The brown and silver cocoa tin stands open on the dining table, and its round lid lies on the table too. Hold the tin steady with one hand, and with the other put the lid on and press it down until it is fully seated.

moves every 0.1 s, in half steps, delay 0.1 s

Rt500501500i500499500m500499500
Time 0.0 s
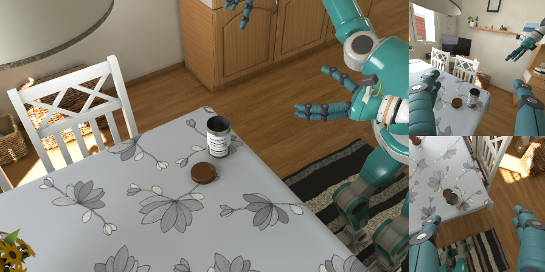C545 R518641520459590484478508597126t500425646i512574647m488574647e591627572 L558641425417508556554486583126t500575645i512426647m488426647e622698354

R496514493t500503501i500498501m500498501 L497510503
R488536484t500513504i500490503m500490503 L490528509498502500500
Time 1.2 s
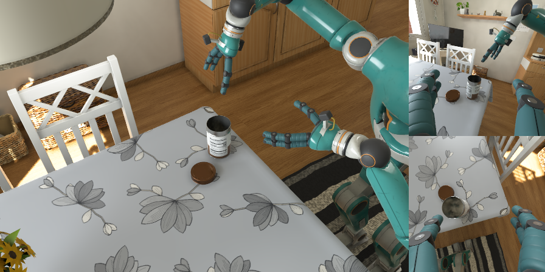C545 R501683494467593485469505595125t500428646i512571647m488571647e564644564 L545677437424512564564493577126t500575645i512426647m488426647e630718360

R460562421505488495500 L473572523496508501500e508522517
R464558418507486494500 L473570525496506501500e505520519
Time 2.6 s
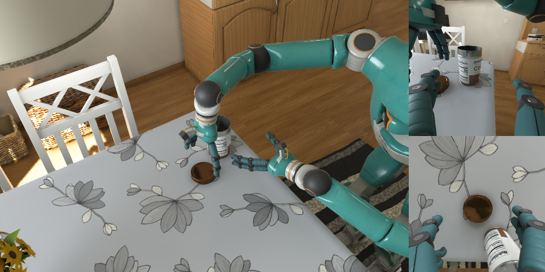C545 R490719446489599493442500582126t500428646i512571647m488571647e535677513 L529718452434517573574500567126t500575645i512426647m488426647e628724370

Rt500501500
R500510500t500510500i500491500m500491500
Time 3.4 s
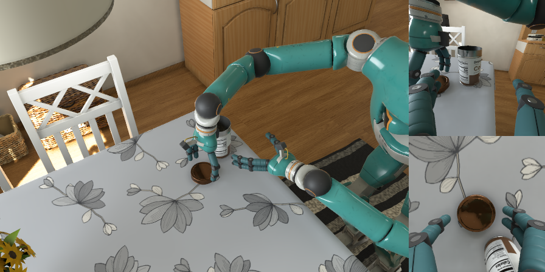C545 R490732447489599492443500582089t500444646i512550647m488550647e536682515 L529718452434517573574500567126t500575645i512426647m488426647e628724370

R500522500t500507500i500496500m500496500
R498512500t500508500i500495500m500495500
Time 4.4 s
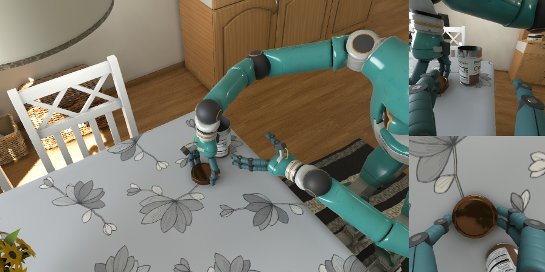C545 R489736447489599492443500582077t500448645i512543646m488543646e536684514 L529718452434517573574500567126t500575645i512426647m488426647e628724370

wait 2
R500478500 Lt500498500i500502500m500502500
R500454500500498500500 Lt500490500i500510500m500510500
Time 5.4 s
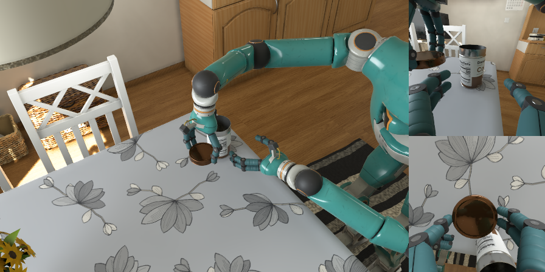C545 R489710447491599490427500568077t500448645i512543646m488543646e534673514 L522721455434517573574500567094t500558646i512447647m488447647e624722373

R511436530500474500500 L439520544t500493500i500511500m500511500
R518456555500476500500 L442518549t500492500i500509500m500509500
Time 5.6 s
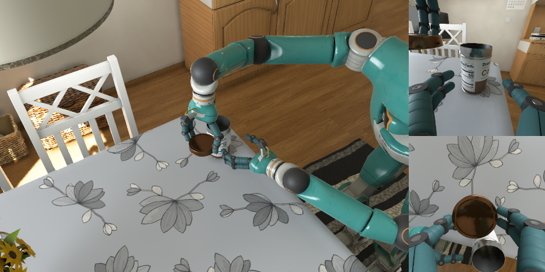C545 R490702449492599489421500561077t500448645i512543646m488543646e534669514 L515723459434517573575500567084t500555646i512453647m488453647e619720379

R521476571500476500500e514480575 L450514549t500491500i500505500m500505500
R525492576500474500500e521476585 L458512545t500491500i500503500m500503500
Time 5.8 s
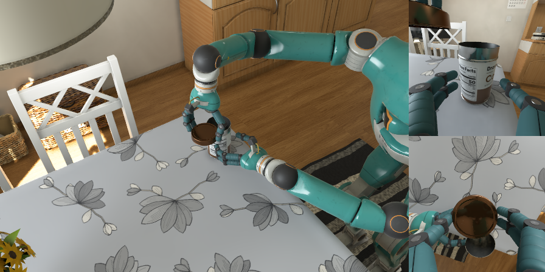C545 R493698458492599488414500551077t500448645i512543646m488543646e536665524 L508725466434517573575500567072t500548646i512459647m488459647e613717390

R528502580500474498500e524486583 L467510533t500500499i500501500m500501500
R527504578500476498500 L479508524t500501500i500504500m500504500
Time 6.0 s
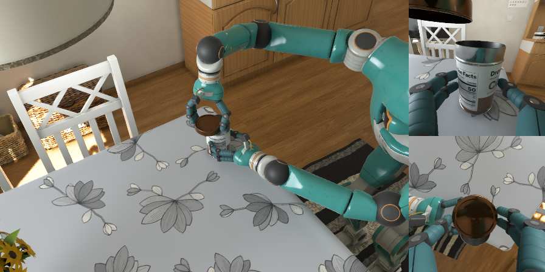C545 R496698467494599487409500542077t500448645i512543646m488543646e539663533 L504726470434517573574500567070t500546646i512459647m488459647e610715397

R525508570500482500500 L488504511t500497500i500507499m500506499
R522512558502488500500 L497500505t500494500
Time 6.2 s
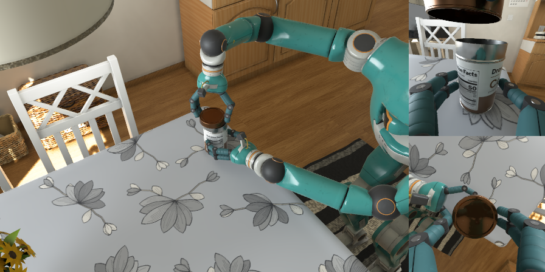C545 R499698475494599487406499535077t500448645i512543646m488543646e542662542 L503726472434517573574500567070t500548646i512461647m488461647e609715399

R518516539501492498500 Lt500489499i500508499m500508499
R513514519 Lt500488499i500508499
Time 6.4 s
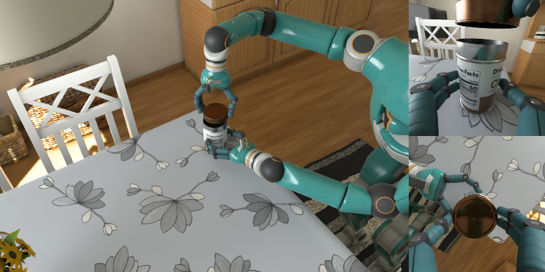C545 R501700480495599487405500532077t500448645i512543646m488543646e545661547 L503726472434517573574500567068t500547646i512461646m488462646e609715399

R508508506 Lt500488499i500510499m500509499
R502502501 Lt500487499i500511499m500510499
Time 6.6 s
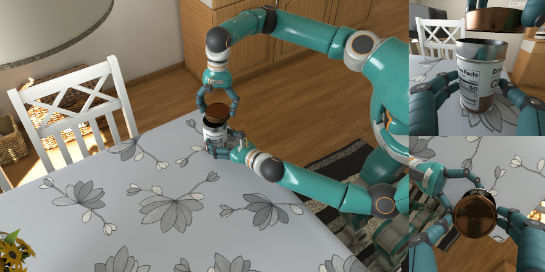C545 R502701480496599487405500532077t500448645i512543646m488543646e545661548 L503726472434517573574500567068t500547645i512461646m488462646e609715399

Lt500486499
Li500512499m500511499
hold
R497504497497500505500
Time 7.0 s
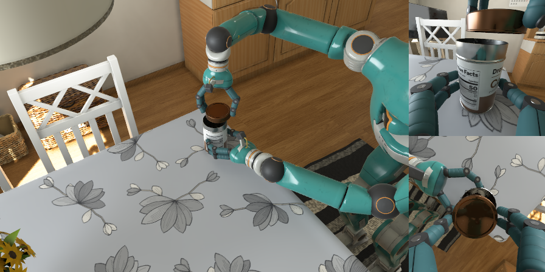C545 R502701481496599487405500532077t500448645i512543646m488543646e546661548 L503727472434517573574500567067t500546645i512462647m488463647e609715399

R492510494492500510500
R492512494490502511500
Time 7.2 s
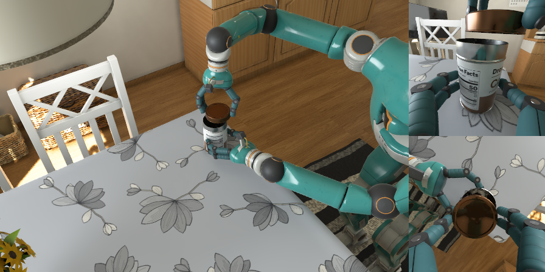C545 R501702480493599485405498532077t500448645i512543646m488543646e546661549 L503727472434517573574500567067t500547645i512462647m488463647e609715399

R494510493490502511500
R494506493492500508500
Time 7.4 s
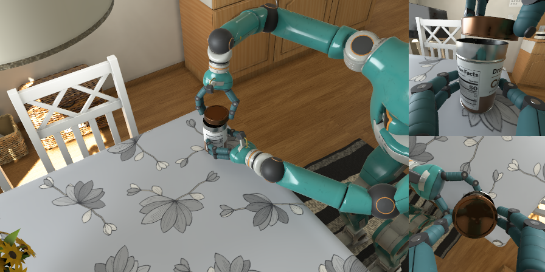C545 R501703479490598483406496533077t500448645i512543646m488543646e547661550 L503726472434517573574500567067t500547645i512462647m488463647e609715399

R495504495495498505500
R494502493
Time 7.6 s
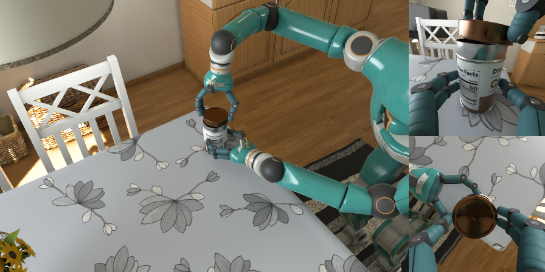C545 R500704478487597479406494533077t500448645i512543646m488543646e548661552 L503726472434517573574500567067t500547645i512462647m488463647e609715399

R494502493
R495502495501500498500
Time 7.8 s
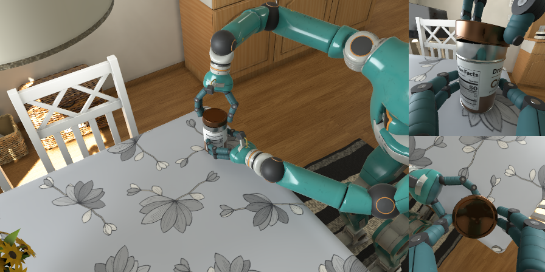C545 R499704478486597479406494532078t500448645i512543646m488543646e548661551 L503726472434517573574500567067t500546645i512462647m488463647e609715399

R497504497505500495500
R497506497507502494500
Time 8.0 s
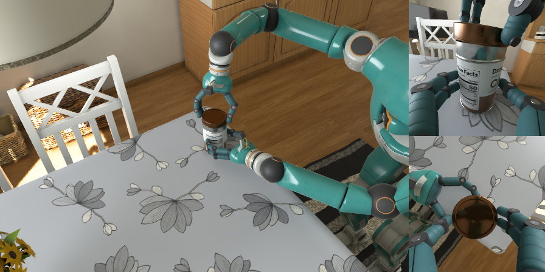C545 R499704477487597479405494532078t500448645i512543646m488542646e547662551 L503726472434517573574500567067t500546645i512462647m488463647e609715399

R498506499507502494500
R500508498506500492500
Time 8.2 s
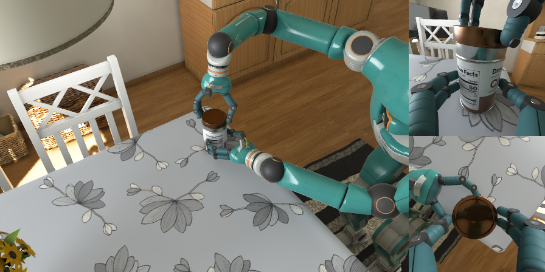C545 R499705477490598483406496533078t500448645i512543646m488542646e545663548 L503727472434517573574500567067t500546645i512462647m488463647e609715399

R500510500507500494500
R500512500505500497500
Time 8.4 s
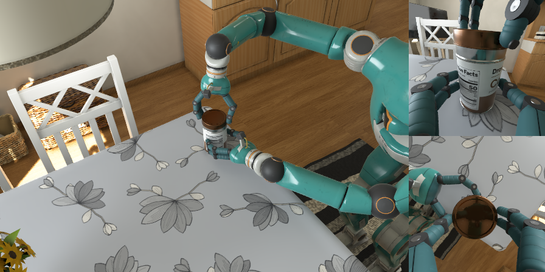C545 R499705477492598484405498532078t500448645i512543646m488543646e545663547 L503726472434517573574500567067t500546645i512462647m488463647e609715399

R500512500503500497500
hold
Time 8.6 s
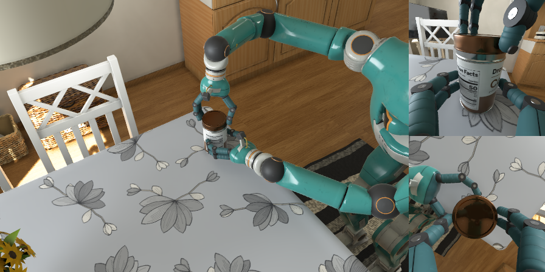C545 R499707477494599487405498532078t500448645i512543646m488543646e544664545 L503726472434517573574500567067t500546645i512462647m488463647e609715399

hold
hold
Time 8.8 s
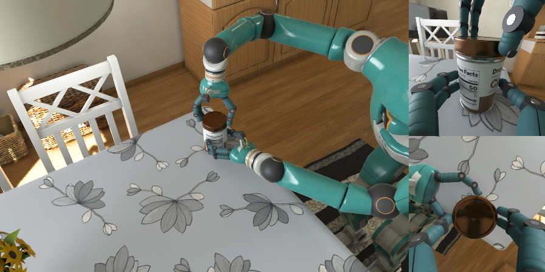C545 R499708477494599487405499532078t500448645i512543646m488543646e544665545 L503726472434517573574500567067t500546645i512462647m488463647e609715399

Rt500512500i500490499m500491499
Rt500504500i500497500m500497500
Rt500499500i500501500m500501500
Rt500498500i500502500m500502500
Rt500497500i500503500m500503500
Rt500496500i500504500m500504500
Rt500495500i500509500m500509500
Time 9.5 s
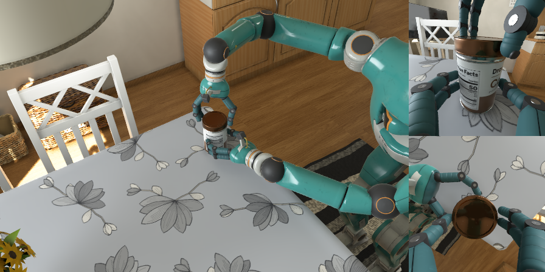C545 R499708477494599487405499532084t500445645i512546646m488545646e544665545 L503726472434517573574500567067t500546645i512462647m488463647e609715399

Rt500499500
Rt500502500i500505500
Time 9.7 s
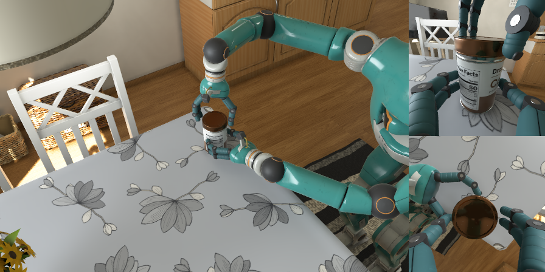C545 R499708477494599487405499532092t500442645i512551647m488550647e544665545 L503726472434517573574500567067t500546645i512462647m488463647e609715399

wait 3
R498498500
R500480502
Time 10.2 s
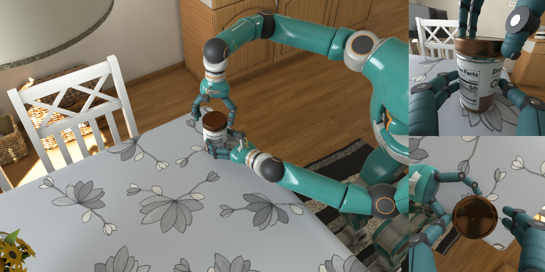C545 R499708477494599487405499532092t500444645i512554647m488554646e544665545 L503726472434517573574500567067t500546645i512462647m488463647e609715399

R499464502
R483468506
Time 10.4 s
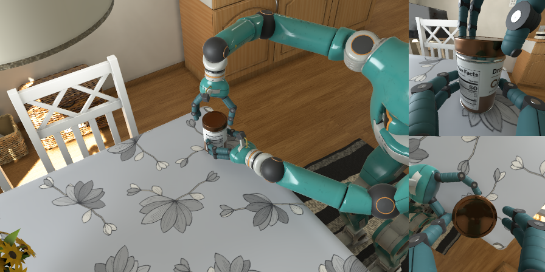C545 R499705477494599487405499532092t500444645i512554647m488554646e544663545 L503726472434517573574500567067t500546645i512462647m488463647e609715399

R467484510
R456496515
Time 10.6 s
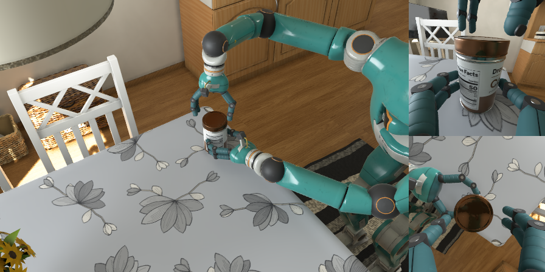C545 R496702478494599487405499532092t500444645i512554647m488554646e543663543 L503726472434517573574500567067t500546645i512462647m488463647e609715399

R451502518
R463506515
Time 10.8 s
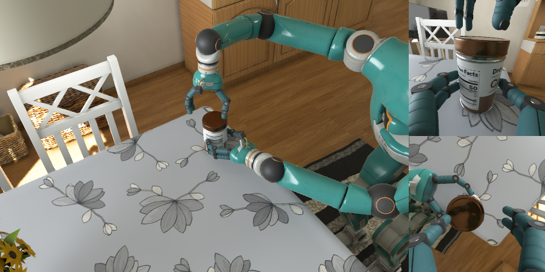C545 R491702480495599487405499532092t500444645i512554647m488554646e542664541 L503726472434517573574500567067t500546645i512462647m488463647e609715399

R480512509
R491518504
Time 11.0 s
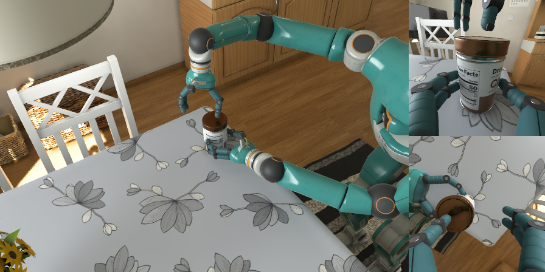C545 R488702481495599487405499532092t500444645i512554647m488554646e542664541 L503727472434517573574500567067t500546645i512462647m488463647e609715399

R496524501
R500522500
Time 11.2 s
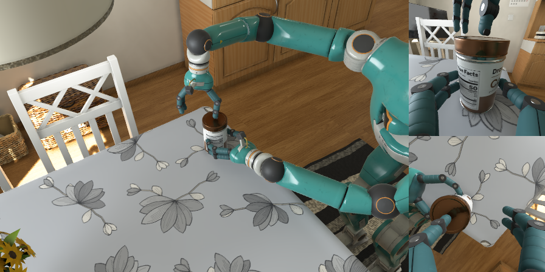C545 R487704482494599487405499532092t500444645i512554647m488554646e541665541 L503726472434517573574500567067t500546645i512462647m488463647e609715399

R500526500t500502501
R500526500
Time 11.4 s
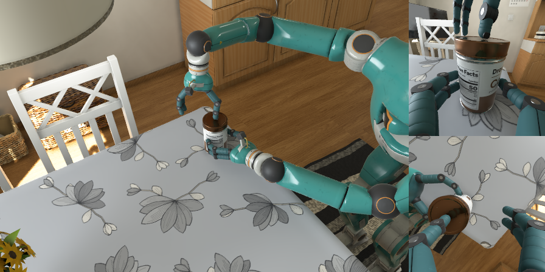C545 R487705482495599486405500532093t500443644i512554647m488554646e541665541 L503726472434517573574500567067t500546645i512462647m488463647e609715399

R500522498t500503502
R500508498
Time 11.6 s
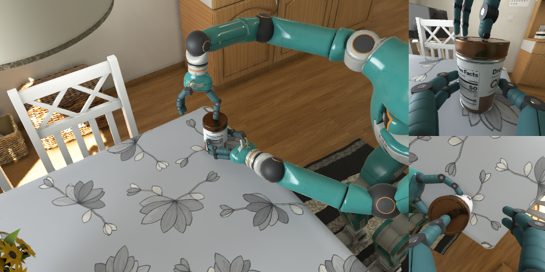C545 R487705482496599486405501532094t500443644i512554647m488554646e541665541 L503726472434517573574500567067t500546645i512462647m488463647e609715399

R500490500t500504502
R500470500
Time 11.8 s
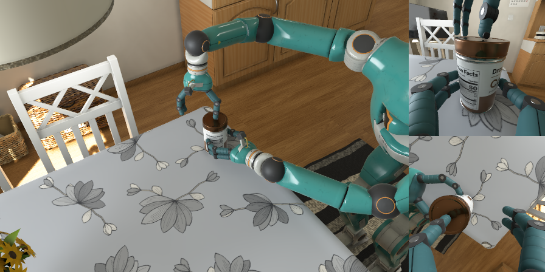C545 R487704482497599486405502532092t500444645i512554647m488554646e541665540 L503726472434517573574500567067t500546645i512462647m488463647e609715399

R500452500t500501500
R500466500t500499499
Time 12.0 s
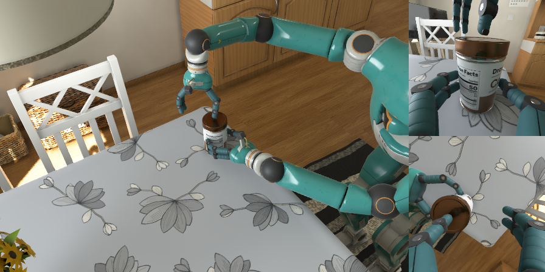C545 R487700482495599487405500532090t500447646i512554647m488554646e541663540 L503726472434517573574500567067t500546645i512462647m488463647e609715399

Rt500498499
hold
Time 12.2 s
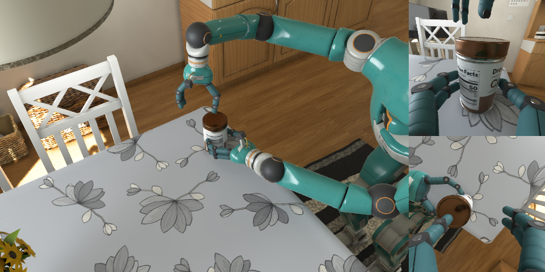C545 R487697482494599487405499532090t500446646i512554647m488554646e541663539 L503726472434517573574500567067t500546645i512462647m488463647e609715399

hold
R507490504t500496500i500504500m500504500 Lt500489500i500509499m500508499
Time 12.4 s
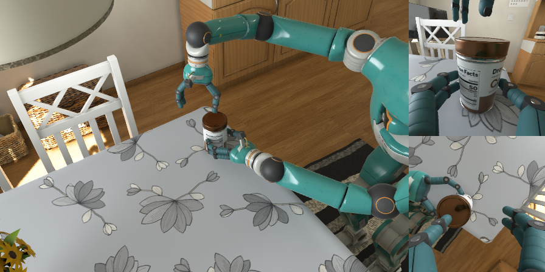C545 R487697482494599487405499532091t500445646i512554647m488554646e541663539 L503726472434517573574500567067t500546645i512462647m488463647e609715399

R513480511t500488500i500512500m500512500 Lt500496500i500503500m500503500
R524472521 Lt500501500i500499500m500499500
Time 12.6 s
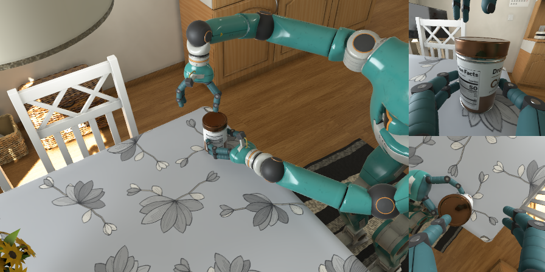C545 R488695483494599487405499532101t500440646i512558647m488558647e542662541 L503726472434517573574500567068t500547646i512462647m488463647e609715399

R531470527m500508500 Lt500502500i500498500m500498500
R534474531 Lt500503500i500497500m500497500
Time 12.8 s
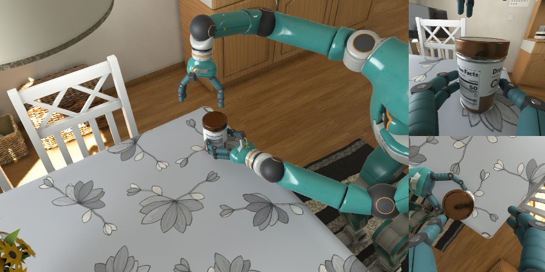C545 R491693485494599487405498532113t500434646i512564647m488564647e543661542 L503726472434517573574500567070t500548645i512461647m488462647e609715399

R535478533 L501500498t500504500i500496500m500496500
R537478534 L511496487t500511500i500485500m500484500
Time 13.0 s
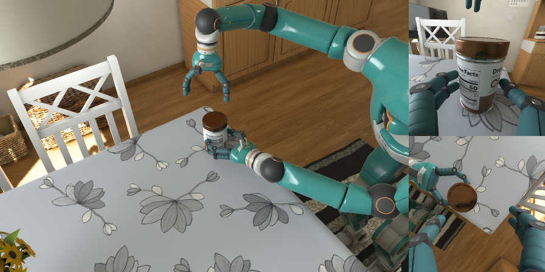C545 R495690489494599487405498532115t500433645i512565647m488566647e545659547 L503726472434517573574500567073t500550645i512459647m488460647e609715399

R539480534 L524492472t500516500i500478500m500477500
R539484534 L537486458t500515500i500479499m500478499
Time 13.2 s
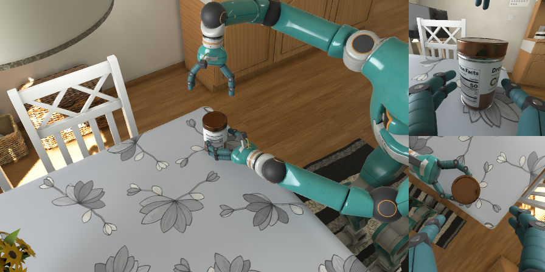C545 R500687493494599487405498532116t500433645i512565647m488566647e550655553 L505726469434517573574500567095t500559646i512447648m488447648e611716394

R539486534 L545478450m500487499
R537486532 L545474450
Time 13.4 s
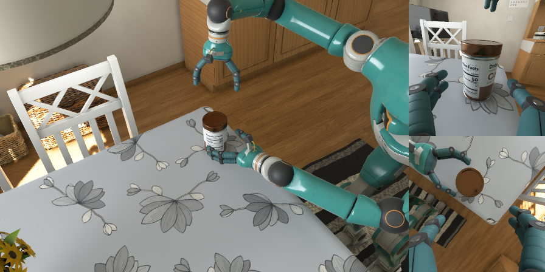C545 R503686496494599487405498532116t500433645i512565647m488566647e552653556 L509724464434517573574500567112t500566646i512437647m488437647e612717390

R532490529 L542472455i500498500
R524494523 L535474465t500499500
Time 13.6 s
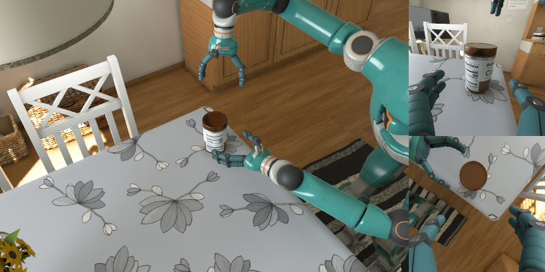C545 R507684500494599487405498532116t500433645i512565647m488566647e557650560 L514721459434517573574500567117t500568646i512434646m488434647e616717381

R516496515 L525480475
R508498508 L511488487
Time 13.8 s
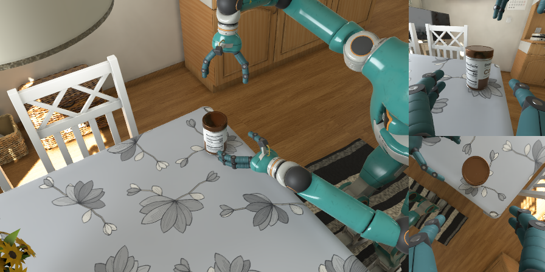C545 R510684502494599487405498532116t500433645i512565647m488566647e562646563 L518718455434517573574500567116t500567646i512434647m488434647e619717374

L503496495
R500500500
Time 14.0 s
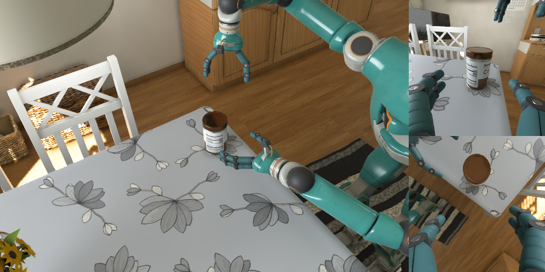C545 R510684503494599487405498532116t500433645i512565647m488566647e562646564 L518717454434517573574500567116t500567646i512434647m488434647e620717373

hold
hold
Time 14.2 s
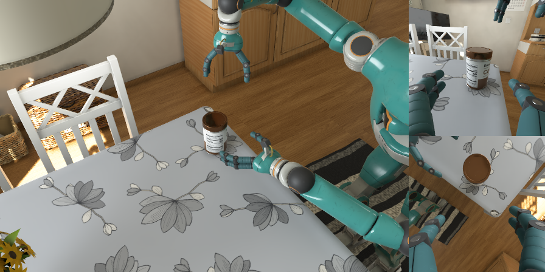C545 R510684503494599487405499532116t500433645i512565647m488566647e562646564 L518717454434517573574500567116t500567646i512434647m488434647e620717373

hold
hold
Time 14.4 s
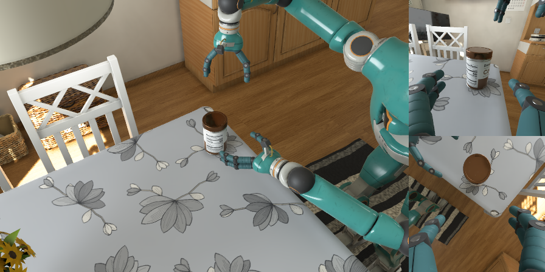C545 R510684503494599487405499532116t500433645i512565647m488566647e562646564 L518717454434517573574500567116t500567646i512434647m488434647e620717373

hold
hold
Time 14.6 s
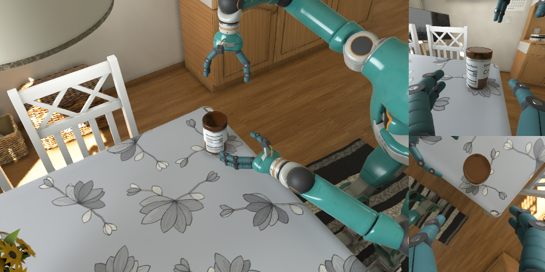C545 R510684503494599487405499532116t500433645i512565647m488566647e562646564 L518717454434517573574500567116t500567646i512434647m488434647e620717373

hold
hold
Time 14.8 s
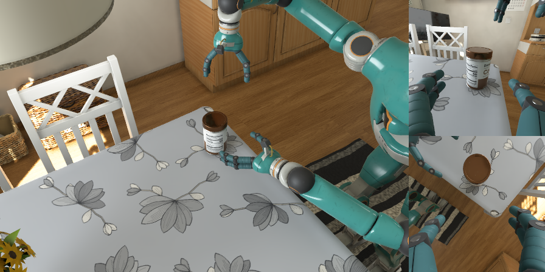C545 R510684503494599487405499532116t500433645i512565647m488566647e562646564 L518717454434517573574500567116t500567646i512434647m488434647e620717373

done
